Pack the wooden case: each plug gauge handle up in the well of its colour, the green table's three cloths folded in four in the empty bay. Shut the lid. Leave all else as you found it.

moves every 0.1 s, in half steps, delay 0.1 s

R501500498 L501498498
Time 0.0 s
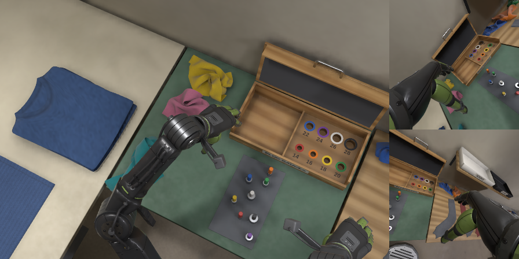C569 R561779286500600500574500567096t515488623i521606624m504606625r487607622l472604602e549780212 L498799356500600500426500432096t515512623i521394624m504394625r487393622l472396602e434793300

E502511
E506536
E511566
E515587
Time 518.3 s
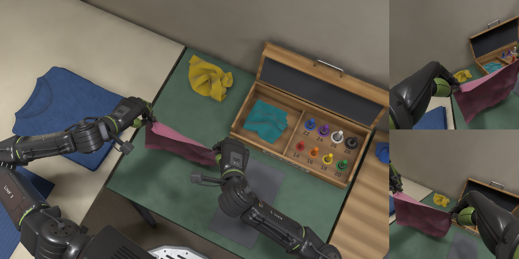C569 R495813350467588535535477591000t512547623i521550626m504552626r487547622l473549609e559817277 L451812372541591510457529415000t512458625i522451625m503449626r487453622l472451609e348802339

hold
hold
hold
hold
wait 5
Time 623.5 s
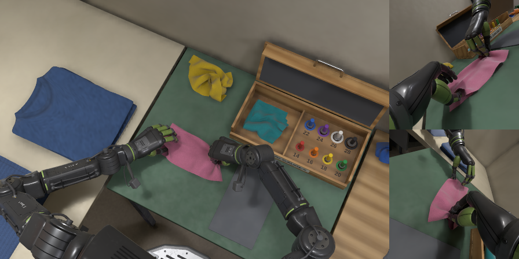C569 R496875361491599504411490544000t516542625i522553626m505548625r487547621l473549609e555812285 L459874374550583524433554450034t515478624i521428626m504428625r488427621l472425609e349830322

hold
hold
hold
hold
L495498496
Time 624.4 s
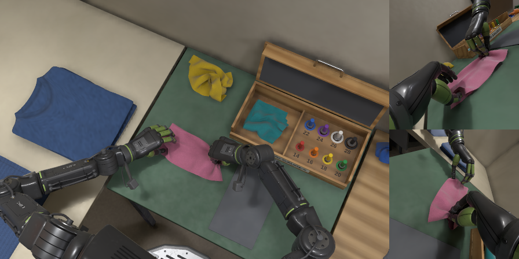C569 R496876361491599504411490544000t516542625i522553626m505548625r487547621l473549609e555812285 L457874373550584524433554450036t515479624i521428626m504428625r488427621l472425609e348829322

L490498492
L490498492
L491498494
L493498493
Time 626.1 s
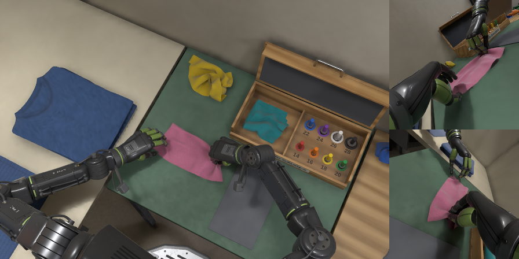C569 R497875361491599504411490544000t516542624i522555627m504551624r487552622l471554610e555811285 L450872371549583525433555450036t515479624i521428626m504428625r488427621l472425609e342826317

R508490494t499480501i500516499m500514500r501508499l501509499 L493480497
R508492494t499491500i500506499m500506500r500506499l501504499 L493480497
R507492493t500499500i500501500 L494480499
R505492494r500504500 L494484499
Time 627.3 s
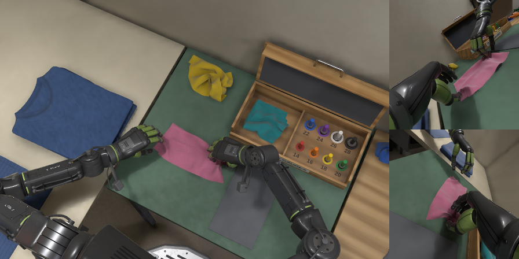C569 R499872360491599504411490544033t515523624i521571626m504571625r488571621l473573609e557810283 L447866371549583525433555450036t515479624i521428626m504428625r488427621l472425609e339820318

R489462502498500497500 L477480513
R477462509499502496500 L472478516496504501500
R464468515499502496500 L469476519496506501500
R456476521e472480536 L466474521497506502500
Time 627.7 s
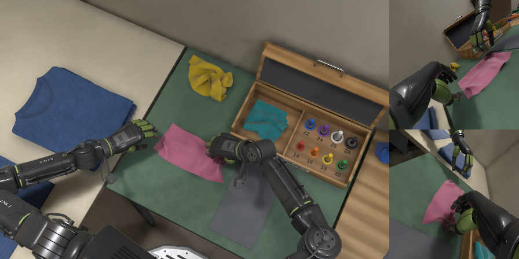C569 R496865361493600503411493545033t515523624i521571625m504571625r488571621l473573609e557805286 L442863374549585521431552450036t515479624i521428626m504428625r488427621l472425609e337811321

R451482521499500498500 L468474520495504503500
R451486521499500498500 L468474520495504503500
R451488521498502497500 L468474520496506501500
R450488522 L466474521496506501500
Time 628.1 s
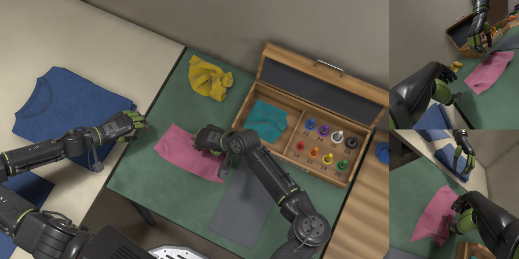C569 R486861366495600502411495545033t515523624i521571626m504571625r488571621l473573609e550802293 L435858379548586516428549451036t515479624i521428626m504428625r488427621l472425609e335797325

R450492522501502497500 L465474519497506502500
R450498522 L466474518495508503500
R450500522501502497500e449494532 L468474520495508503500
R451504524e447498529 L469476521495508503500
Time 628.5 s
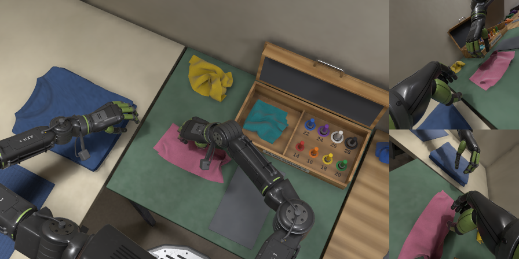C569 R476860371497600501411497546033t515523624i521571626m504571625r488571621l473573609e541801301 L428854384547587511425547453036t515479624i521428626m504428625r488427621l472425609e334789326

R453506523499502498500e441502531 L471476522494510502500
R458506519e447506522 L475476520496510501500
R464504518501500497500e449502521 L477478516497508502500
R472504512 L483480511497506502500
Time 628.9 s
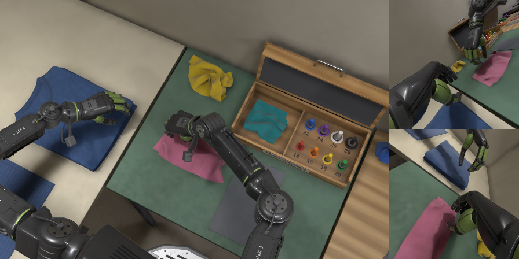C569 R464862377499600500412499547033t515523624i521571626m504571625r488571621l473573609e529801306 L421849389546589503420543458036t515479624i521428626m504428625r488427621l472425609e334788325

R480502506 L490486507498504501500
R491500501 L497492502
hold
hold
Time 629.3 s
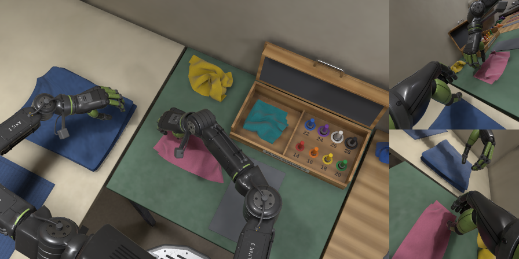C569 R460863380500600500412500547033t515523624i521571626m504571625r488571621l473573609e523801308 L418846392545589501419542460036t515479624i521428626m504428625r488427621l472425609e334788326

hold
R501498497500502500500
hold
R499502498
R496510498500502500500
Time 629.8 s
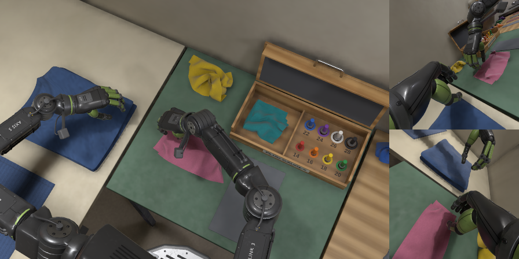C569 R460863380500600500412500548033t515523624i521571626m504571625r488571621l473573609e523801308 L418846392545589501419542460036t515479624i521428626m504428625r488427621l472425609e334788326

R492518498500504500500
R491524501500506500500
R491526501500506500500
R491528501500506500500
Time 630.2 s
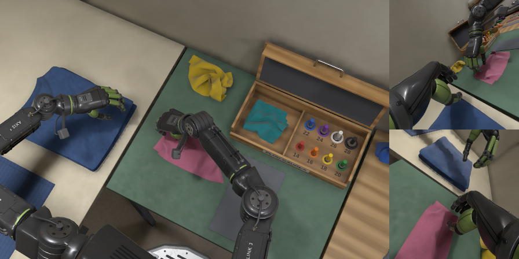C569 R458866380500600499413500550033t515523624i521571626m504571625r488571621l473573609e521804309 L418846392545589501419542460036t515479624i521428626m504428625r488427621l472425609e334788326

R493528500502504499500
R496526498502504499500e482526498
R499522498
R499514498500502500500
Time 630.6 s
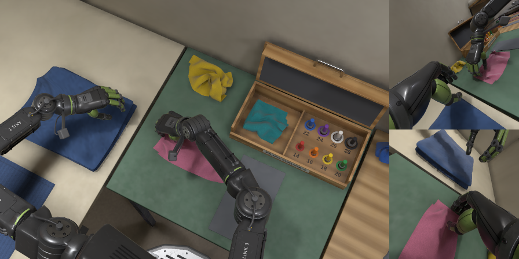C569 R456873381501600499415501553033t515523624i521571626m504571625r488571621l473573609e518808308 L418846392545589501419542460036t515479624i521428626m504428625r488427621l472425609e334788326

R501506497
hold
hold
R499496496
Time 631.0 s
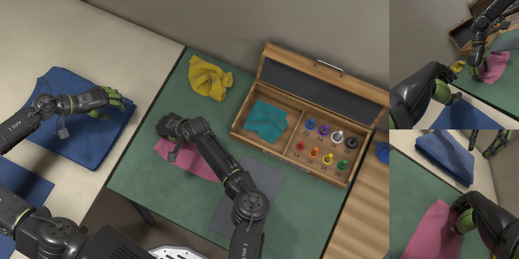C569 R456876381501600499416501554033t515523624i521571626m504571625r488571621l473573609e517810308 L418846392545589501419542460036t515479624i521428626m504428625r488427621l472425609e334788326

hold
hold
R502500499
R502502499
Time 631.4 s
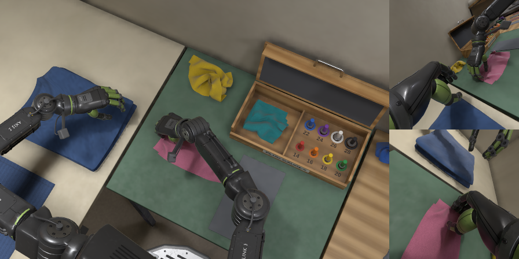C569 R456876381501600499416501554033t515523624i521571626m504571625r488571621l473573609e517810308 L418846392545589501419542460036t515479624i521428626m504428625r488427621l472425609e334788326

R499504496
R501506494
R502508496
R502508496
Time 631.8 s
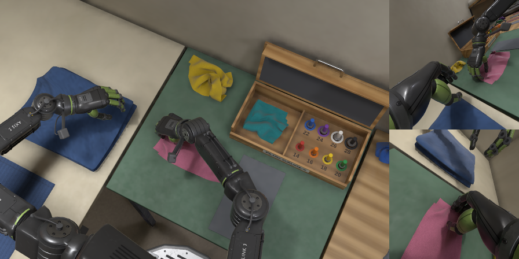C569 R456877381501600499416501554033t515523624i521571626m504571625r488571621l473573609e516811308 L418846392545589501419542460036t515479624i521428626m504428625r488427621l472425609e334788326

R501506497
R501498497
R502496496
hold
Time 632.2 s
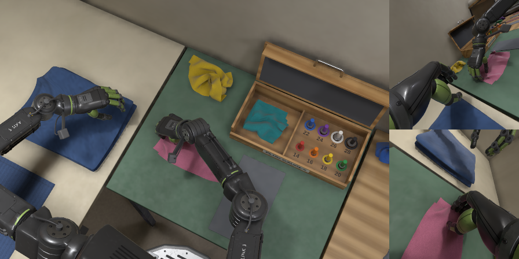C569 R456878381500600499416501554033t515523624i521570625m504571625r488571621l473573609e515811308 L418846392545589501419542460036t515479624i521428626m504428625r488427621l472425609e334788326

hold
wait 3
R501500497
R501502497
R502504496
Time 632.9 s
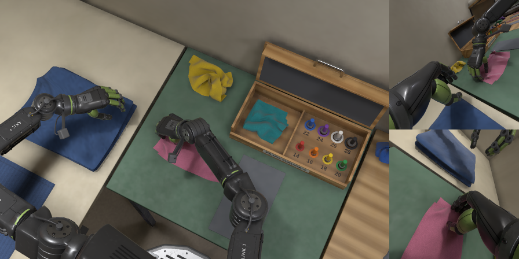C569 R456878381501600499416501554033t515523624i521570625m504571625r488571621l473573609e515811308 L418846392545589501419542460036t515479624i521428626m504428625r488427621l472425609e334788326

R502504496
hold
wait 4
Rt500504500i500495500m500496500r500496500l500495500
R504504495
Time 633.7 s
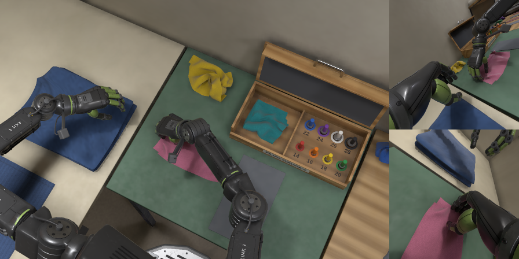C569 R456878381500600500416500554033t515523624i521570625m504571625r488571621l473573609e515812308 L418846392545589501419542460036t515479624i521428626m504428625r488427621l472425609e335788326

R505504494t500504500m500496500r500496500l500495500
R509504492t500504500i500494499m500496500r500496500l500495500
R510504490t500504500m500496500r500496500l500495500
R509504492i500494500m500496500r500496500l500495500
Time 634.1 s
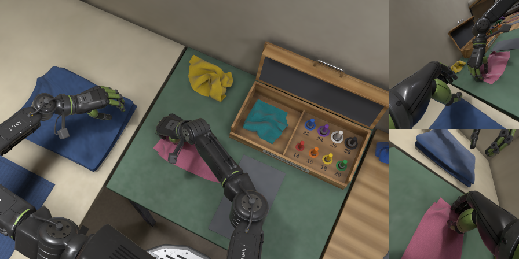C569 R456878381500600500416500554025t515527624i521568626m504566625r488566621l473567609e516812307 L418846392545589501419542460036t515479624i521428626m504428625r488427621l472425609e335788326

R507504493t500503500m500496500r500496500l500495500
R507504493t500502500i500496500m500496500r500496500l500495500
R509504492t500503500i500498499m500495500r500496500l500495500
R509504492t500503500m500495500r500496500l500495500
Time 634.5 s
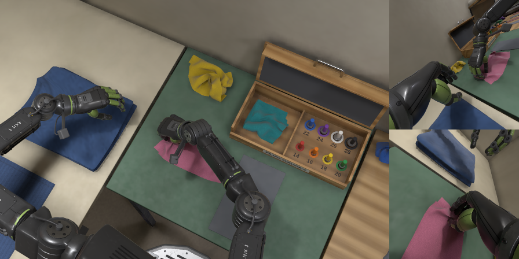C569 R457878380500600500416500554017t515531624i521565626m504561625r488561621l472560609e518812307 L418846392545589501419542460036t515479624i521428626m504428625r488427621l472425609e335788326

R509504492t500503500m500495500r500496500l500495500
R509504492t500503500i500499500m500495500r500495500l500495500
R507504493t500503500i500500501m500495500r500495500l500495500
Rt500503501m500495500r500495500l500495500
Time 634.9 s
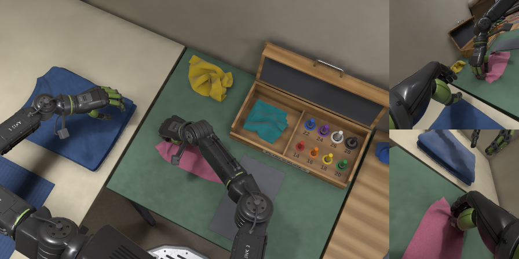C569 R458878380500600500416500554010t515535624i521565625m504556625r488556621l472554609e519812307 L418846392545589501419542460036t515479624i521428626m504428625r488427621l472425609e335788326

Rt500503501i500499500m500495500r500495500
Rt500498500m500494500r500495500
Rt500504499i500494499m500498499r500499500l501502500
Rt502518493i499486496m501495497
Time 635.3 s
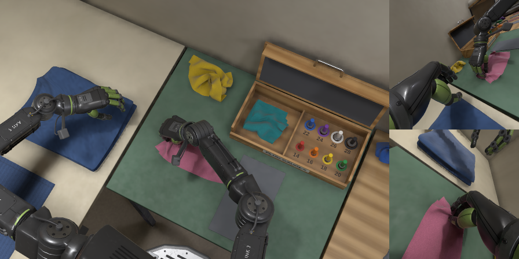C569 R459878380500600500416500554005t515538625i521565626m503550626r487550622l472549609e519812307 L418846392545589501419542460036t515479624i521428626m504428625r488427621l472425609e335788326

Rt503531486i499480493m501493495r500501500
Rt504534482i499480492m501491495
R503502493t503531483
hold
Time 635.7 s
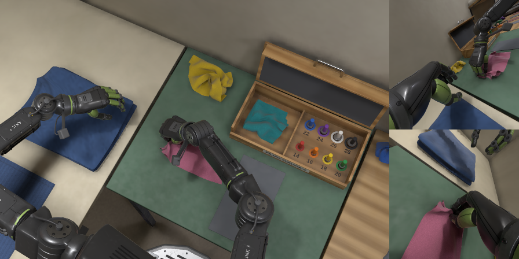C569 R459879380500600500416500554000t516544623i521559625m503549625r488550622l473552609e519812307 L418846392545589501419542460036t515479624i521428626m504428625r488427621l472425609e335788326

Rm502491495r500499500
hold
hold
hold
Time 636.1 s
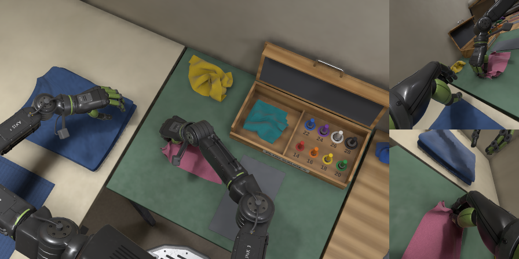C569 R459878379500600500416500554000t517545623i521560625m504549625r488549622l473552609e520812307 L418846392545589501419542460036t515479624i521428626m504428625r488427621l472425609e335788326

hold
R502496496
R503492493
R503486493
R504478495t503528484
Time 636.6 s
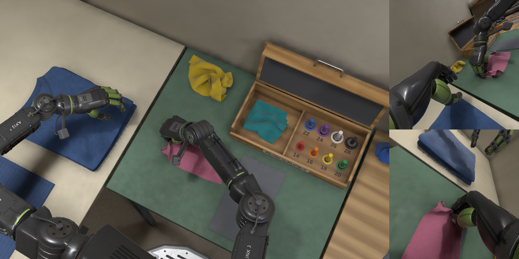C569 R459878379501600499416501554000t517546622i521560625m504549625r488549622l473552609e520811307 L418846392545589501419542460036t515479624i521428626m504428625r488427621l472425609e335788326

R507474495
R505474494
R504474495
R504474495
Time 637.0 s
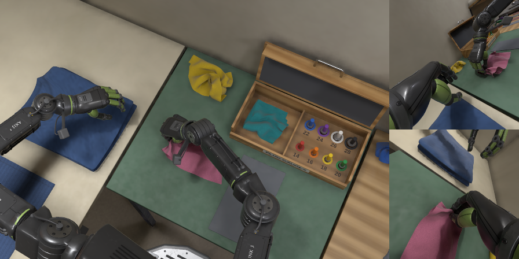C569 R460873379501600499416501554000t517546622i521560625m504549625r488549622l473552609e523809307 L418846392545589501419542460036t515479624i521428626m504428625r488427621l472425609e334788326

R507474495500498500500
R504474495
R504478495
R502484496
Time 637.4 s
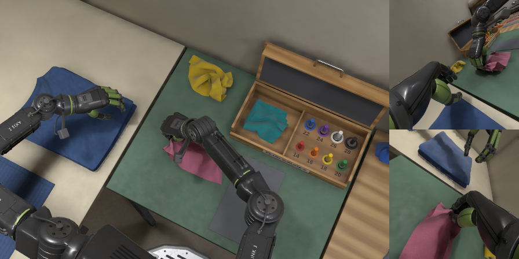C569 R461868378501600500415501553000t517546622i521560625m504549625r488549622l473552609e525806307 L418846392545589501419542460036t515479624i521428626m504428625r488427621l472425609e334788326

R502492496
hold
hold
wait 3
R504490495501500502500
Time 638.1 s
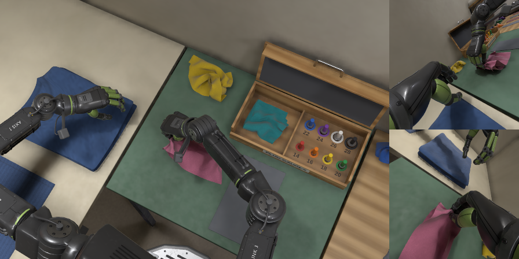C569 R461867378501600499415501553000t517546622i521560625m504549625r488549622l473552609e526806307 L418846392545589501419542460036t515479624i521428626m504428625r488427621l472425609e334788326

R508480494501502502500
R513468494501502502500
R514460493501502502500e519474499
R518452490501502502500
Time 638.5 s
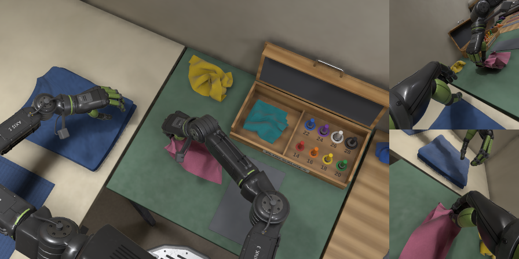C569 R463863378500600500416500554000t517546622i521560625m504549625r488549622l473552609e529804306 L418846392545589501419542460036t515479624i521428626m504428625r488427621l472425609e334788326

R519448489502502503500
R521446488502504503500
R524444489502504503500
R524446489501506502500
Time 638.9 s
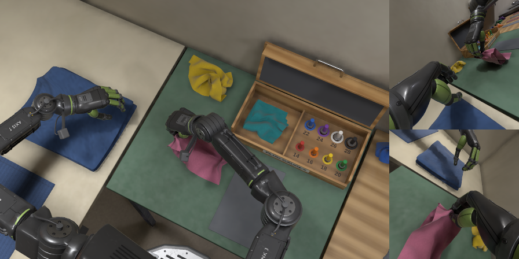C569 R466854376498600501417498556000t517546622i521560625m504549625r488549622l473552609e536798304 L418846392545589501419542460036t515479624i521428626m504428625r488427621l472425609e334788326

R524448489502508503500
R526448485502508503500
R529450485502508503500e530470484
R530450484502510503500
